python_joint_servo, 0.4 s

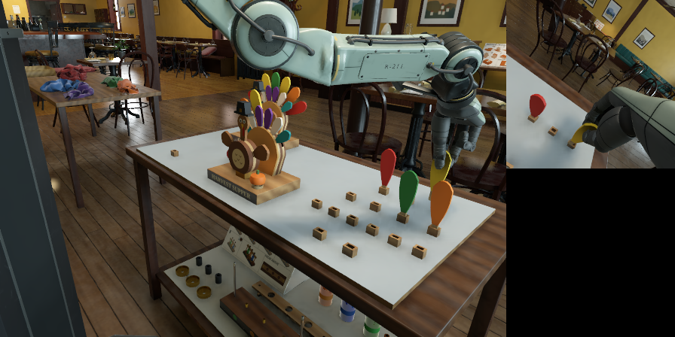R joints -9 41 50 22 -60 -38, 786 202 149, 0 1 -100, 74 67 0, 1, tips 19 47 149, 30 67 150, 8 66 150, -13 49 72. Torso joints 698. Base. Camera 370 -538 420, -2 93 -38, 100 2 1
arm.servo_j([-0.163, 0.713, 0.874, 0.391, -1.055, -0.667])
arm.gripper.move(0.001)
arm.move_thumb(0.019, 0.047, 0.149)
arm.move_index(0.030, 0.067, 0.150)
arm.move_middle(0.008, 0.066, 0.150)
arm.move_ring(-0.013, 0.049, 0.072)
torso.move(0.698)
base.move(0.000, 0.000, 0.000)

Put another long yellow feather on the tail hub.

arm.servo_j([-0.200, 0.560, 1.250, 0.386, -1.281, -0.513])
arm.gripper.move(0.000)
arm.move_thumb(0.021, 0.065, 0.141)
arm.move_index(0.029, 0.058, 0.146)
arm.move_middle(0.007, 0.056, 0.145)
arm.move_ring(-0.013, 0.051, 0.068)
